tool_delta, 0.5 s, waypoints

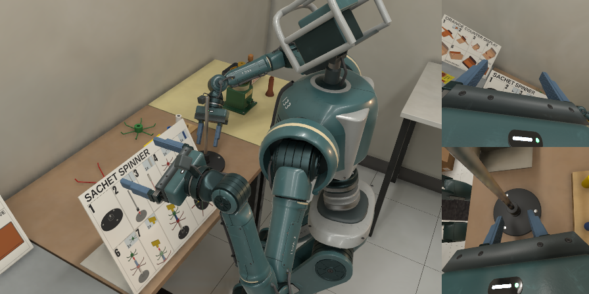R -5 932 1319, -14 76 -63, -95 7 30, 50. L -133 599 766, -86 7 50, 46 -29 84, 110. Base. Camera 1004, 3 58 81, 100 -5 0

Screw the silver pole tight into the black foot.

R508498544511520477500 L500500500 B500500500
